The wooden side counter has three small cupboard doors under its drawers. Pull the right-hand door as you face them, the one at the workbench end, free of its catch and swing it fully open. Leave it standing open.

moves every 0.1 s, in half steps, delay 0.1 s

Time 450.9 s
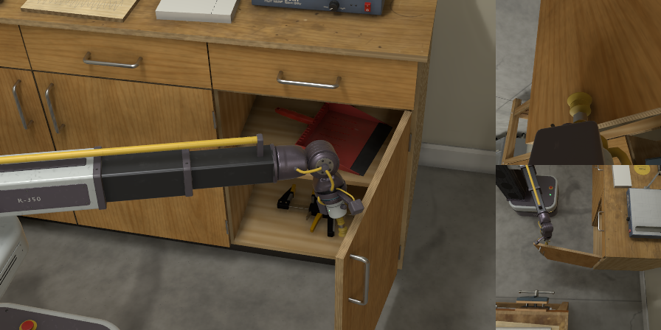C542 R537828555525594476569500572040e498781565

R581500468500488500500
R574498475500490500500
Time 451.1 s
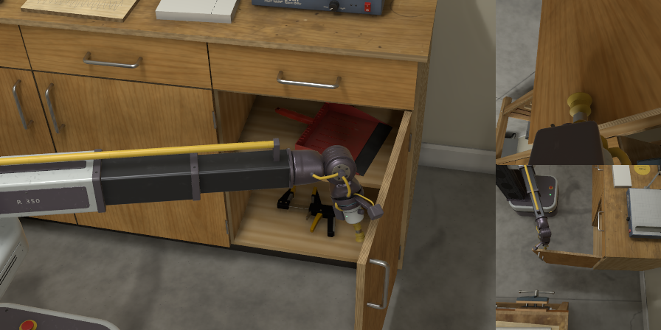C542 R545828551526594478566500575040e506781561

R569500479500492500500
R562500482500492500500
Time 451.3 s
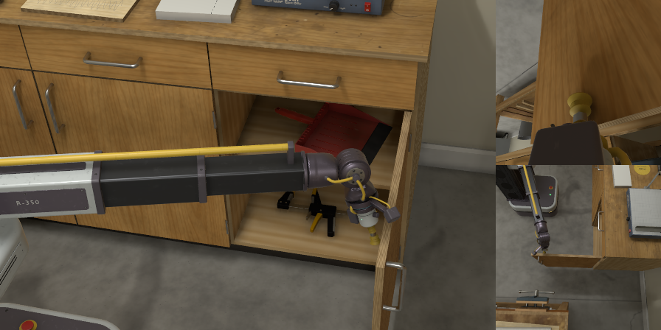C542 R552828549526594478563500578040e513781558

R556500485500492500500
R549498489500492500500
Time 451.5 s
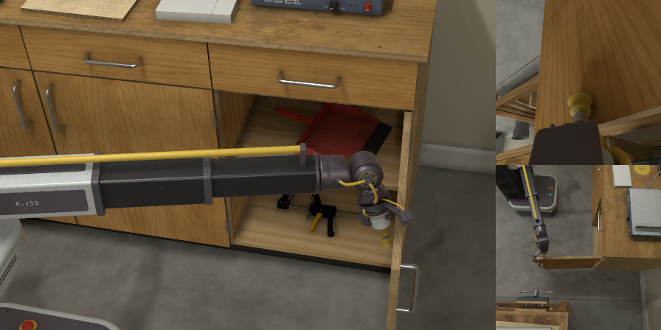C542 R558828547527594479561500579040e519781556

R543498491499494499500
R537500494499496499500
